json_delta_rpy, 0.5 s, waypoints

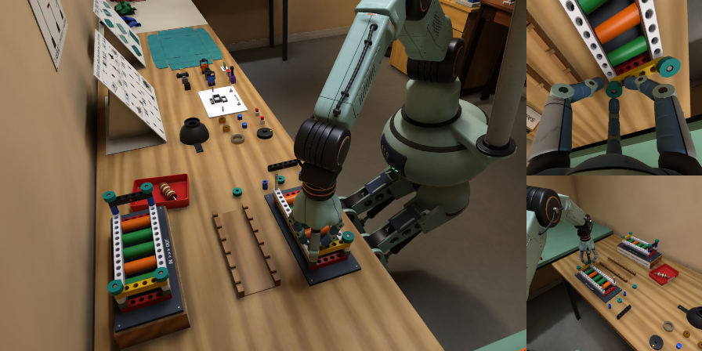R 436 369 79, 0 0 -100, -61 79 0, 34, tips 0 -25 146, 22 12 146, -22 12 147. Base. Camera 647 838 683, -17 -75 -64, -97 25 -3

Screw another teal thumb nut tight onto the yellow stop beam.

{"arm": {"position": {"x": 0.9, "y": 0.1, "z": 0.0}, "rotation": {"roll": 0.0, "pitch": -0.3, "yaw": 59.7}, "thumb": {"thumb_x": 0.0, "thumb_y": -0.6, "thumb_z": 0.1}, "index": {"index_x": 0.2, "index_y": 0.1, "index_z": 0.2}, "middle": {"middle_x": -0.2, "middle_y": 0.1, "middle_z": 0.2}}, "base": {"forward": 0.1, "left": -0.5, "turn_left": 0.0}}
